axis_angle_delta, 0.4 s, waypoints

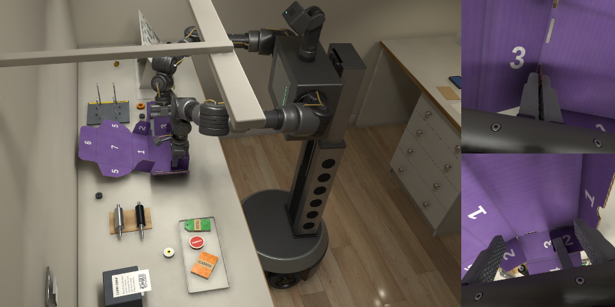R 595 -4 102, -1 47 -88, -100 -4 0, 88. L 563 125 48, 12 0 -99, 5 -100 0, 2. Base. Camera 611 1418 1341, -15 -71 -69, -99 14 7

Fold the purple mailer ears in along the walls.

right position: 5.2 -5.8 2.0; rotation: -1.00 0.00 0.02 16.5; gripper: 9.6
left position: 0.1 0.1 -0.2; rotation: 0.19 -0.93 -0.31 0.3; gripper: 0.3
base: 0.0 0.0 0.0
